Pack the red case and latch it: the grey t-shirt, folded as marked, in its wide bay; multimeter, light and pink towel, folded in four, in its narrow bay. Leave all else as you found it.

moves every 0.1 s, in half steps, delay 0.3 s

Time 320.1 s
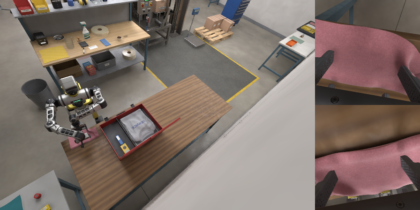C553 R365867396486597522417500445109e305820405 L354867413515597479584500555110e403806468

R500504500
hold
hold
hold
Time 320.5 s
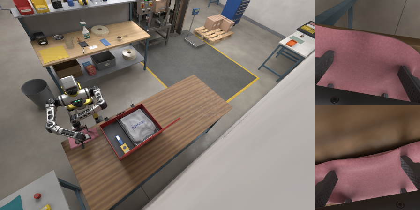C553 R365872395486597521416500445109e304823405 L354873413515597479584500555110e403808467

R500502500 L500504500
R500506500 L500508500
R500508500 L500510500
R500508500 L500510500
R500506500 L501510502
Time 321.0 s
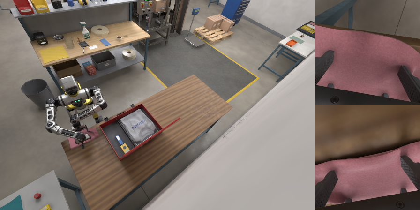C553 R365872395486597521417500445109e304823405 L354873413515597478584500555110e403808467

R500506500 L501512502
hold
R500506500
hold
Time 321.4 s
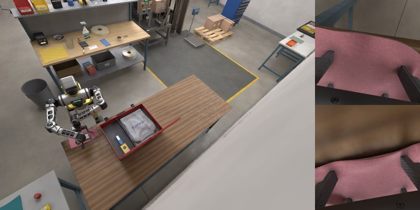C553 R365874396486597521417500445109e304823405 L354874413515596478584500555110e404809467

hold
R500504500501500502492 L500512500501500502490
R500506500 L500510500501500502490
L501510502
hold
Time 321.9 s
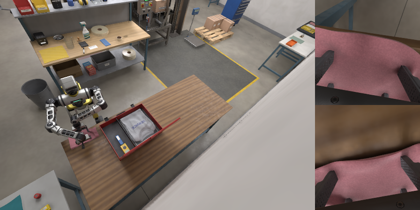C553 R365874396486597521416500445104e304823405 L354874413514596478584500555110e404809467

R500506500500500500493 L501510502502500499493
hold
R500508500502500499492 L498510501501500502492
hold
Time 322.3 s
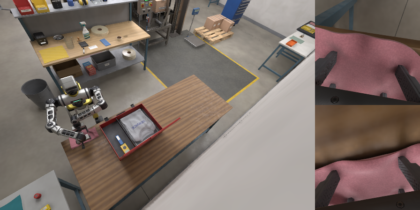C553 R365874396486597521416500445094e304824405 L354874413514596478584500555093e404809467

R499506498501500502493 L500510500503500501493
hold
R500508500500500500492 L500508500500500500492
hold
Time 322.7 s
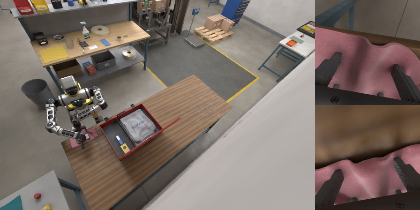C553 R365874396486597522416500445080e304824405 L354874413514596478584500555079e404809467

R500508500500500500493 L501510502500500500493
hold
R499508498500500500492 L500510500503500501492
hold
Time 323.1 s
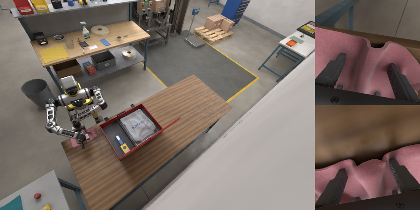C553 R365874396486597521416500445065e304824405 L354874413514596478583500555065e404809467

R499510498501500502493 L500508500502500499493
hold
R500508500500500500492 L500510500501500502492
hold
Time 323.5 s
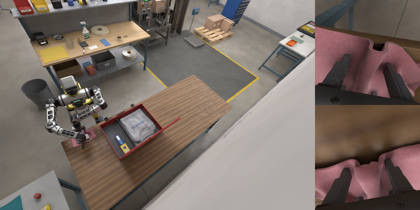C553 R365874396486597521416500445051e304824405 L354874413514597478583500555051e404809467

R499510498500500500493 L503510501502500499493
hold
R500508500501500502492 L500508500500500500492
hold
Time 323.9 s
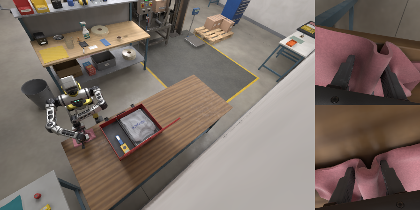C553 R365874396486597521416500445037e304824405 L354874413514597478583501555036e404809467

R500510500500500500493 L500510500503502501493
hold
R499508498502500499490 L501510502500500500490
R499508498503500501490 L501508502500500500490
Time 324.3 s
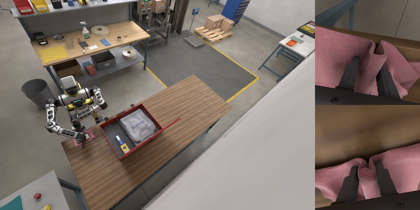C553 R365874396485597521416499445029e304824405 L354874413514596478583500556029e404809467

R499510498501500502492 L501510502502500499492
R499510498500500500492 L501510502502500499492
R499510498500500500494 L501510502503500501494
R499510498500500500494 L501510502503500501494
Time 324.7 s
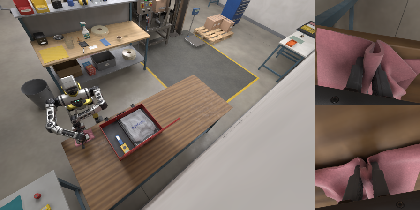C553 R365874396486597522416500445012e304824405 L354874413514596477583501555011e404809467

R499510498501500502494 L503510501502500499495
hold
hold
hold
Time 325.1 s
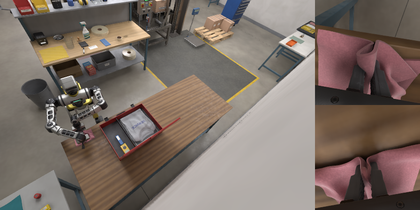C553 R365874396486597522417500445011e304824405 L354874413514596478583501555010e404809467

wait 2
R499510498
R499504498e499496498 L501504502e500498500
R499492498e499486498 L501492502e500486500
R499478498e499474498 L501478502e500472500
R499464498e499464498 L501464502e500462500
R502452499e500456500 L500452500e501456502
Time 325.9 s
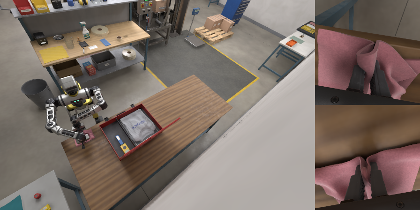C553 R365873396485596522417500445011e304823405 L354874413514596478583500555010e404809467

R502450499e500454500 L500448500e501456502
R502454499e500456500 L500454500e500458500
R500456500e500456500 L498458501e500456500
R500458500e497456499 L498458501e500456500
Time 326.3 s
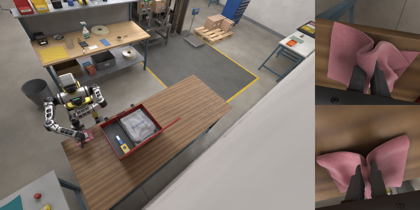C553 R365866396485596522417500445011e304816405 L354866413514597478583500555010e404801467

R500460500e497458499 L498458501e500456500
R500458500e500456500 L500458500e500456500
R501458497e500456500 L500458500e500456500
R502456499e500456500 L500456500e501456502
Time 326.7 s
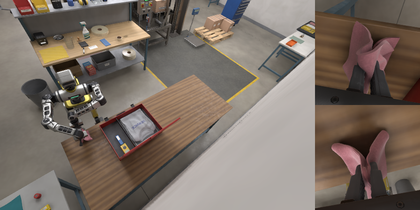C553 R365855396485596522417500445011e304806405 L354855413514597478583500555010e404791467

R500458500e500458500 L501460502e500458500
R500458500e497458499 L501458502e500458500
R500458500e497458499 L500458500e500458500
R500458500e500458500 L498458501e500458500
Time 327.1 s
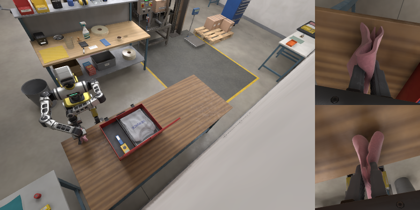C553 R365845396485596522417500445011e304796405 L354845413514597478583500555010e404781467

R500462500e500460500 L498462501e500460500
R500472500e499464498 L500470500e499464498
R502484499 L500484500e499478498
hold
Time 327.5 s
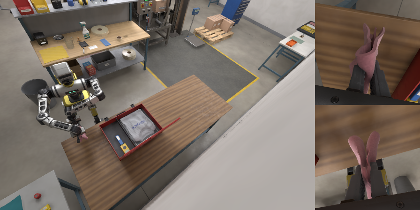C553 R365836396485596522417500445011e304787405 L354836413514597478583500555010e404772467

hold
hold
hold
R499498498
